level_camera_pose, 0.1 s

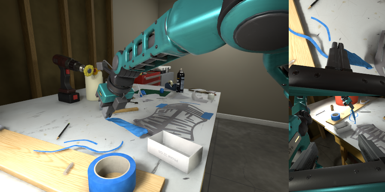R 558 7 616, -88 30 -38, -41 -8 91, 94. L -121 184 508, -39 79 48, 78 0 63, 2. Camera 315, 0 24 97, 100 -2 0
R640502404412530462459492591094 L470546377461579548578500563002

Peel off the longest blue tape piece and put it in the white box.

L469535376462579548579501561000
